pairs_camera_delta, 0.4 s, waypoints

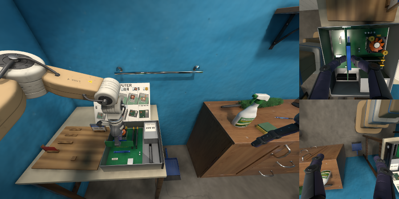R 393 136 291, 0 80 60, -99 -7 9, 126, tips 0 -74 146, 0 74 147. L -156 215 521, -6 82 57, -4 -57 82, 5, tips 0 10 145, 0 -12 146. Base. Camera 1393, 0 -80 -61

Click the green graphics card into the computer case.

R: position x=+0 y=+0 z=+0 rotation rx=+0.0 ry=+0.0 rz=-0.1 index index_x=+0 index_y=+0 index_z=+0 | L: position x=+1 y=+32 z=+24 rotation rx=-0.1 ry=+0.3 rz=-0.4 grip=-5 thumb thumb_x=+0 thumb_y=-21 thumb_z=-12 index index_x=+0 index_y=+33 index_z=-21 | base forward=+0 left=+0 turn_left=+0.0
